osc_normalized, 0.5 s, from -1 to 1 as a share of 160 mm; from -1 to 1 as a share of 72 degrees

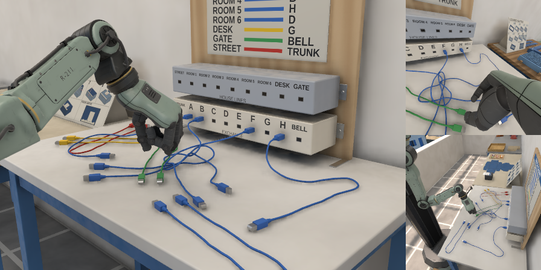R 459 184 90, 10 35 -93, 74 -65 -17, 15, tips 20 32 149, 20 80 150, 8 52 90, -13 48 80. Base. Camera 50 -609 366, 53 80 -27, 83 -56 -2

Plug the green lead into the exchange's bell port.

[-0.193, 0.089, -0.215, -0.042, -0.126, 0.095, 0.75, 0.000, 0.000, 0.000, 0.000, 0.000, 0.000, 0.000, 0.000, 0.000, 0.000, 0.000, 0.000, 0.000, 0.000, 0.000]
